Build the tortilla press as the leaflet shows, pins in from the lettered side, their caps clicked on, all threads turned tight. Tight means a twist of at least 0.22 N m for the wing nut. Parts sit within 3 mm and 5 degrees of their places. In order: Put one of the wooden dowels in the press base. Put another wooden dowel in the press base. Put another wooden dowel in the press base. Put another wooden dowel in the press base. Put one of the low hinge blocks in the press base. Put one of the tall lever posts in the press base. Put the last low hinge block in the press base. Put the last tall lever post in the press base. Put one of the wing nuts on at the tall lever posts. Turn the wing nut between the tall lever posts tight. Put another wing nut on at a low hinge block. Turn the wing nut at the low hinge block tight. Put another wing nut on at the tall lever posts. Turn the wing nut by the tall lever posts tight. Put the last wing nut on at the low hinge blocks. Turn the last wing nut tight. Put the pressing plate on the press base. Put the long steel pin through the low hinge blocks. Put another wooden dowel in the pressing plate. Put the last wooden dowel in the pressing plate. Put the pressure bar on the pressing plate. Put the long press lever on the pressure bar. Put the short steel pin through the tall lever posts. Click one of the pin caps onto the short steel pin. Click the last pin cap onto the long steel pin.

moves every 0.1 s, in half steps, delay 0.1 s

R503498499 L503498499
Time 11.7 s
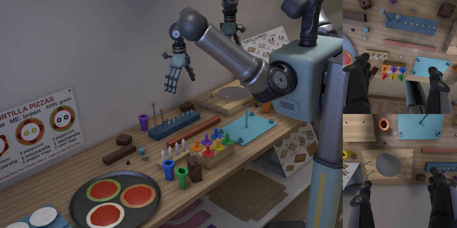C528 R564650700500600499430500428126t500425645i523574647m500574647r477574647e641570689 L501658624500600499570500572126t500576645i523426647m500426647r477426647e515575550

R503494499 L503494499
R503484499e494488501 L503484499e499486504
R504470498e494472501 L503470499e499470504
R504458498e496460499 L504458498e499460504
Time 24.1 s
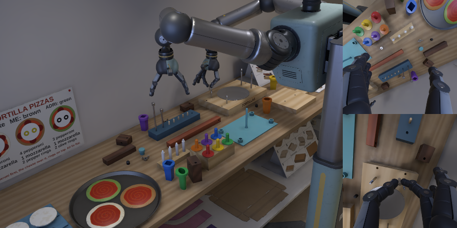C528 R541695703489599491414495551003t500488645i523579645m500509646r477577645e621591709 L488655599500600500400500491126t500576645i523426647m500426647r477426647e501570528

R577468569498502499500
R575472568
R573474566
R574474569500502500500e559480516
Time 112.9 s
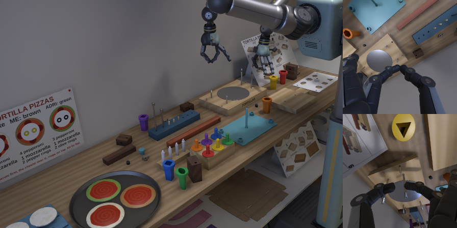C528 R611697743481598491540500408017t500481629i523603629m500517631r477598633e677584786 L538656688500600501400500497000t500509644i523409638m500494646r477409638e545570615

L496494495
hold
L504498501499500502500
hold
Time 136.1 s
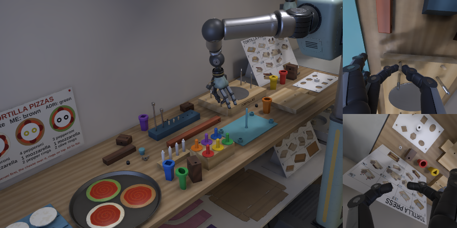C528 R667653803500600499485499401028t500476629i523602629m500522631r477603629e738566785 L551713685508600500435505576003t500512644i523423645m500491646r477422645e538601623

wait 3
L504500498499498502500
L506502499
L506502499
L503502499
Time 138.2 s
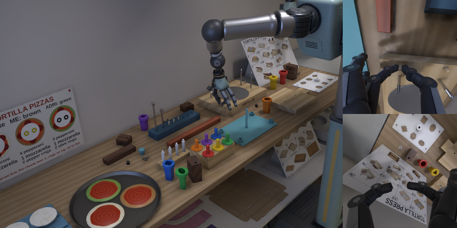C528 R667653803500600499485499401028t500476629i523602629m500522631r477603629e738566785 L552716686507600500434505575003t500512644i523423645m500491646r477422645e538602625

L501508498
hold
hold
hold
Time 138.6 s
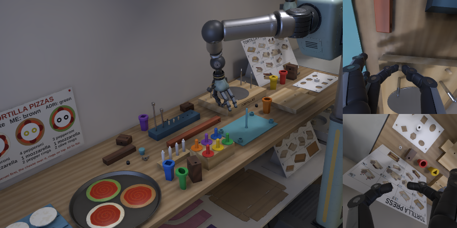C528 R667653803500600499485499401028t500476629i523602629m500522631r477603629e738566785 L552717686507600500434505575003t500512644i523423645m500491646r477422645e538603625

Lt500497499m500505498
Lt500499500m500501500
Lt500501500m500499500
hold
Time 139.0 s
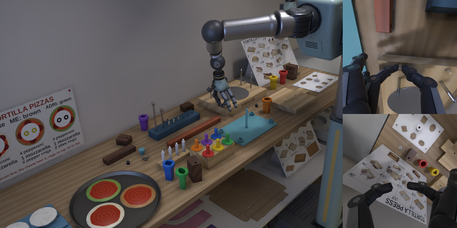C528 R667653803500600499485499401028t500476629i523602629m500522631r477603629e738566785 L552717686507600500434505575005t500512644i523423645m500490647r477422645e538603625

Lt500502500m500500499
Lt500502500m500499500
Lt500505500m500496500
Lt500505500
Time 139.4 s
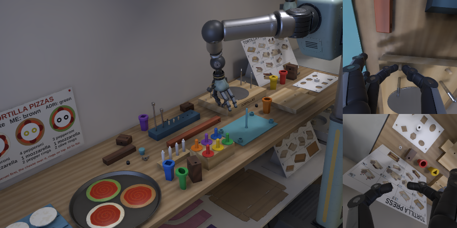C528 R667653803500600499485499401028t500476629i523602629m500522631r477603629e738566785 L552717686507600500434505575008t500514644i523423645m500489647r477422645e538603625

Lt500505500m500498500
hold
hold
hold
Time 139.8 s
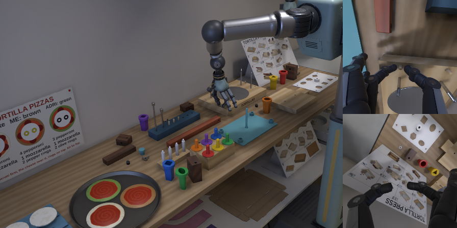C528 R667653803500600499485499401028t500476629i523602629m500522631r477603629e738566785 L552717686507600500434505575015t500519644i523423645m500486647r477422645e538603625

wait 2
L490484493t500504501i500489494m500495500r500489494
L471470485499500502500t500505501i500483491r500486492
L444470472497500505500t500502501i500484490r500483490
L421478463496500507500t500499500i500486490r500487491
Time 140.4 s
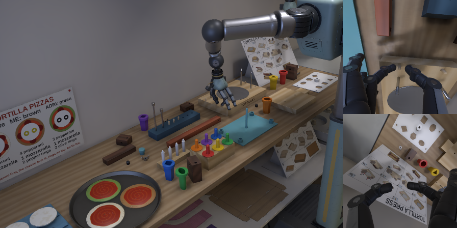C528 R667653803500600499485499401028t500476629i523602629m500522631r477603629e738566785 L547713684506600499434505575022t500522645i523410639m500482647r477412640e539601621

L407486456493500507500i500490492r500490492
R501498498 L402490456492500509500e502504487
L402492456492500509500i500496497r500493494e501512488
L404492457494500508500e502504494
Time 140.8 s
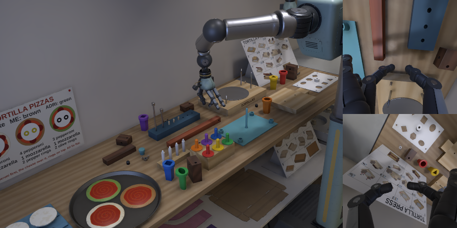C528 R667653803500600499485499401028t500476629i523602629m500522631r477603629e738567785 L527711675501600494434505575022t500521645i523399630m500481647r477403634e539601616

L404492457494498508500r500496496e499496504
L405494458492498509500r500498498e495500514
L408500457492500509500e495504521
L415504462494500508500
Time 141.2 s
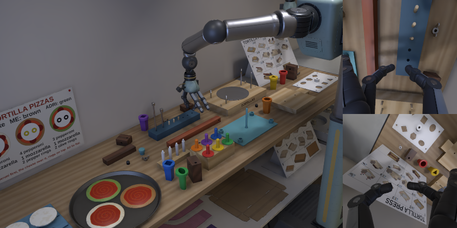C528 R667653803500600499485500401028t500476629i523602629m500522631r477603629e738567785 L506710666496599489433506574022t500521645i523397629m500481647r477398630e539601618

L440510474
L470518484
L490512493
L499506497499500502500
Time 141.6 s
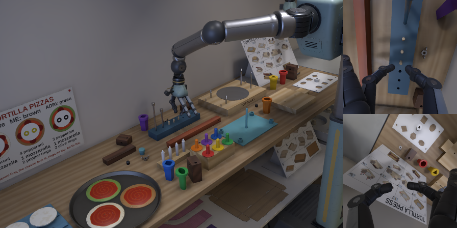C528 R667653803500600500485500401028t500476629i523602629m500522631r477603629e738566785 L494713661494599487433505574022t500521645i523397629m500481647r477397629e539603620

L503502499
hold
hold
hold
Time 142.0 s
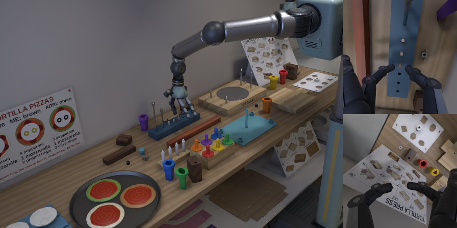C528 R667653803500600499485499401028t500476629i523602629m500522631r477603629e738566785 L494714661493599487433505574022t500521645i523397629m500481647r477397629e539603621

L503498499
hold
L503498502
hold
L503498499
hold
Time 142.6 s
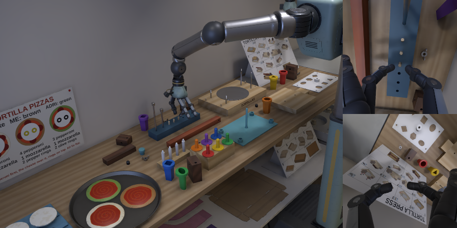C528 R667653803500600499485499401028t500476629i523602629m500522631r477603629e738566785 L494714661493599487433505574022t500521645i523397629m500481647r477397629e539603621

L501500498
L503510499
L504520501500502500500
L502520501
L501516498
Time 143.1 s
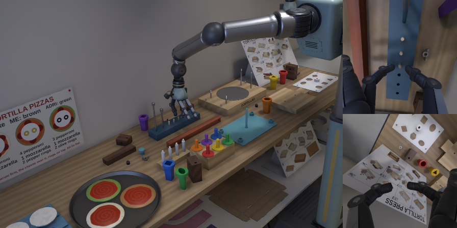C528 R667653803500600500485500401028t500476629i523602629m500522631r477603629e738566785 L494717661493599487433505574022t500521645i523397629m500481647r477397629e538605622

L503510499
L503506499
hold
hold
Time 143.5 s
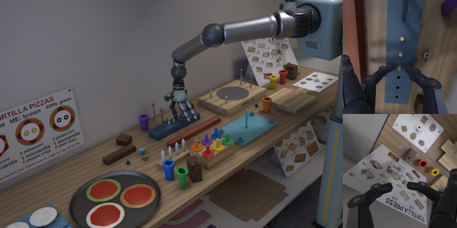C528 R667653803500600499485499401028t500476629i523602629m500522631r477603629e738566785 L494719661493599487433505574022t500521645i523397629m500481647r477397629e538606623

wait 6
L502500497
hold
hold
hold
Lt500499500m500502500
Lt500496500m500506500
hold
Lt500496500m500506500
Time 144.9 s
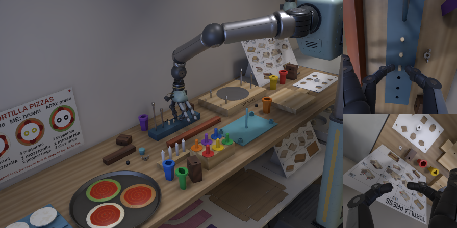C528 R667653803500600499485499401028t500476629i523602629m500522631r477603629e738566785 L494719661493599487433505574017t500519645i523397629m500484647r477397629e538606623

Lt500496500m500506499
Lt500496500m500506499
Lt500496500m500505500
Lt500496500m500504500
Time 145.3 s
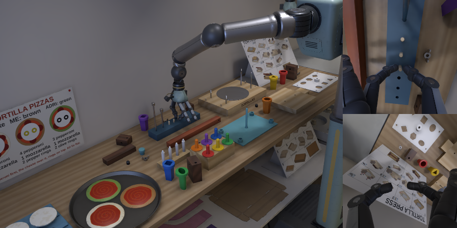C528 R667653803500600499485499401028t500476629i523602629m500522631r477603629e738566785 L494719661493599487433505574007t500515645i523397629m500491646r477397629e538606623

Lt500499500m500502499
Lt500497498i500502502m500507496r500503503
Lt500495498i500506505m500510495r500506505
Li500507505m500509496r500506505
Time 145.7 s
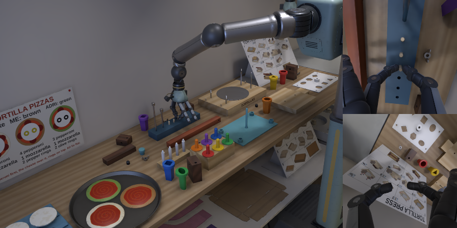C528 R667653803500600499485499401028t500476629i523602629m500522631r477603629e738566785 L494719661493599487433505574005t500514645i523398630m500492646r477398630e538606623

Lt500494498i500506505r500506505
Li500506505r500506505
L501496498i500507505r500506505
L501490498r500506504
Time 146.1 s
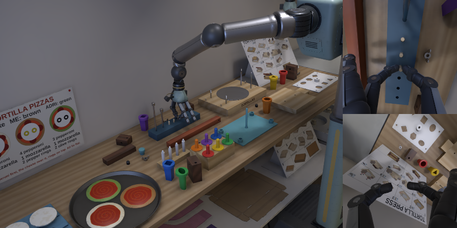C528 R667653803500600499485499401028t500476629i523602629m500522631r477603629e738566785 L494719661493599487433505574004t500513644i523406636m500492646r477406636e538606623

L503484499
L503476499i500505503r500503502
L503472499i500506503r500504503
L501478498
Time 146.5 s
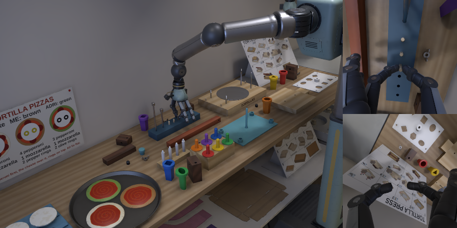C528 R667653803500600499485500401028t500476629i523602629m500522631r477603629e738566785 L494716661493599487433505574004t500513644i523413641m500492646r477411640e539604621

L501486498i500505502r500501501
Li500505502r500498499
hold
L503498499
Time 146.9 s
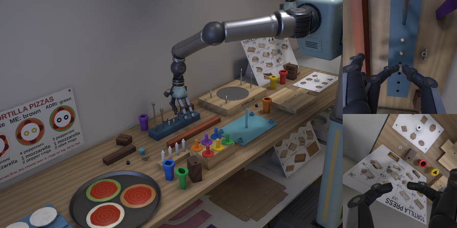C528 R667653803500600499485500401028t500476629i523602629m500522631r477603629e738566785 L494714661493599487433505574004t500513644i523420644m500492646r477412641e539603621

hold
Li500502501
hold
L504494501
L513476506
L527456518
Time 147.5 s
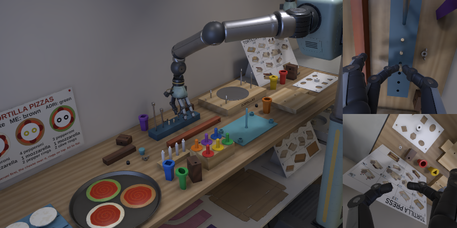C528 R667653803500600499485500401028t500476629i523602629m500522631r477603629e738566785 L495712662493599487433505575004t500513644i523422645m500492646r477411640e539602620

L551450535
L575452550502502501500
L586458558502506501500e499478512
L588462559501506498500e498478521
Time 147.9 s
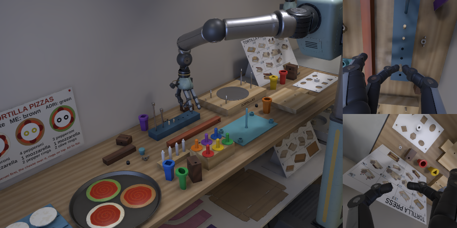C528 R667653803500600500485500401028t500476629i523602629m500522631r477603629e738566785 L509702672492599488435504576004t500513644i523422645m500492646r477411640e539598619

L588466559501506498500e498484532
L588468559501506498500e498486539
L588468562503506499500e499480545
L588470562503506499500e501470556
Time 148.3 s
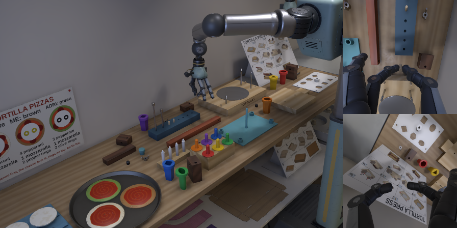C528 R667653803500600499485499401028t500476629i523602629m500522631r477603629e738566785 L528695685491599490439503579004t500513644i523422645m500492646r477411640e539593626

L588472559501504498500e502470564
L589472560501504498500e507462572
L589474560501506498500e512464578
L588472559503506499500e516470576
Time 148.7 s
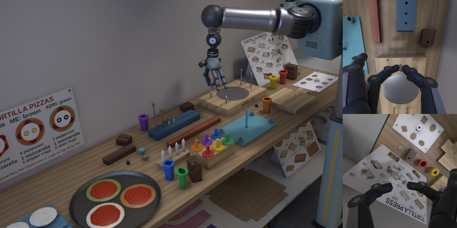C528 R667653803500600500485500401028t500476629i523602629m500522631r477603629e738566785 L544690697491599491441502581004t500513644i523422645m500492646r477411640e540586640

L588474559503506499500e523464581
L589476560503506499500e526468583
L589478560503506499500e529480582
L588480559501506498500e533484583
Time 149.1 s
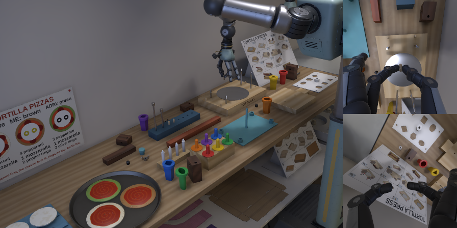C528 R668653804500600499485499401028t500476629i523602629m500522631r477603629e738566785 L566684712490599493445501584004t500513644i523422645m500492646r477411640e545579657

L589482560501506498500e545470586
L588484562503506499500e551472585
L588488559503506499500e552488581
L589494560503506499500
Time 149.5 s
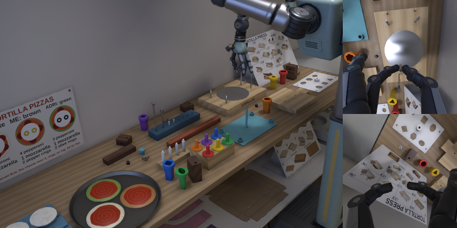C528 R668653804500600499485499401028t500476629i523602629m500522631r477603629e738566785 L583681724490599494448500586004t500513644i523422645m500492646r477411640e556574676

L588506559503506499500
L584520557503506499500
L573546549
L556570538503504499500
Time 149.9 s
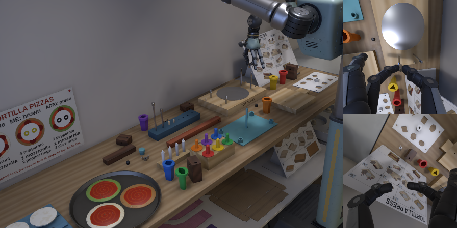C528 R668653804500600499485499401028t500476629i523602629m500522631r477603629e738566785 L602684737490599495452499588004t500513644i523422645m500492646r477411640e568579692

L538590523503506499500e534562547
L518598510e519574532
L504582501
L499560497
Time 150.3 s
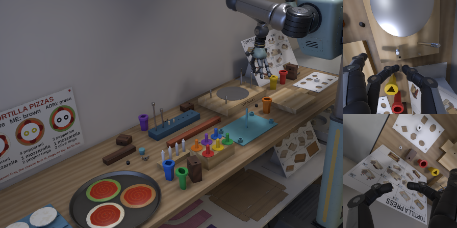C528 R668653804500600499485499401028t500476629i523602629m500522631r477603629e737566785 L609705742490599496454499589004t500513644i523422645m500492646r477411640e573593700

L499532497
L501514496
L501504496
L499502497
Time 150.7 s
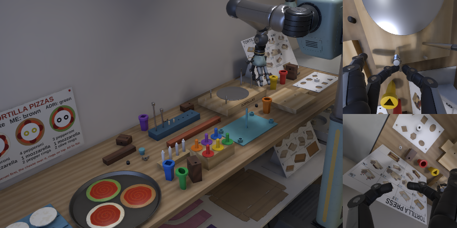C528 R668653804500600499485499401028t500476629i523602629m500522631r477603629e738566785 L609710742490599497455498589004t500513644i523422645m500492646r477411640e574597701

hold
hold
hold
hold
hold
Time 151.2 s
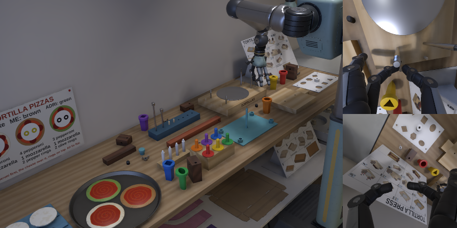C528 R668653804500600499485499401028t500476629i523602629m500522631r477603629e738566785 L609711742490599497455498589004t500513644i523422645m500492646r477411640e574597701

L499498494
hold
L498498496
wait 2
L498504496
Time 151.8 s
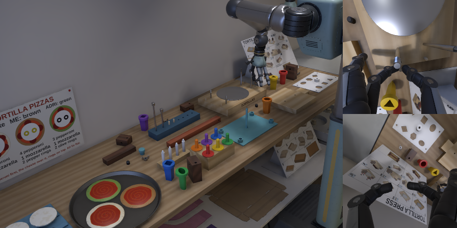C528 R668653804500600499485499401028t500476629i523602629m500522631r477603629e738566785 L608711742490599497455498589004t500513644i523422645m500492646r477411640e573597700

L496510495
L496512495
L497508498
L498504496
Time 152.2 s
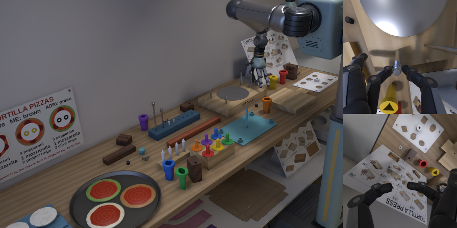C528 R668653804500600499485499401028t500476629i523602629m500522631r477603629e738566785 L608713742490599497454498589004t500513644i523422645m500492646r477411640e573599700

hold
hold
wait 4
L501500498501500498500
L503502499
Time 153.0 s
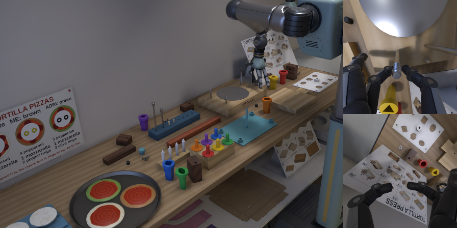C528 R668653804500600499485499401028t500476629i523602629m500522631r477603629e738566785 L608713742490599497455498589004t500513644i523422645m500492646r477411640e573599700

L503504499
hold
L499502497
L499502497
